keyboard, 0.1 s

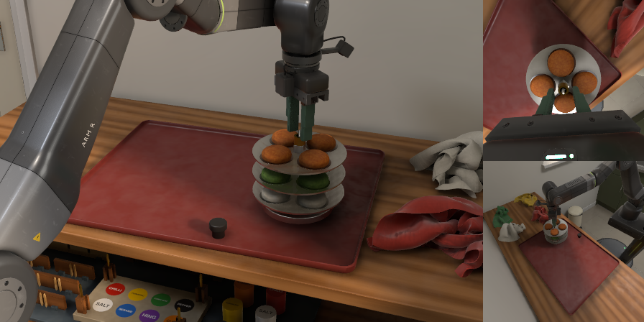R 103 528 1115, 0 100 0, 47 0 -88, 36. Base. Camera 702, 0 47 88, 100 1 0

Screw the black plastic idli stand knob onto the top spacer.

> a12 r6 s8 z4
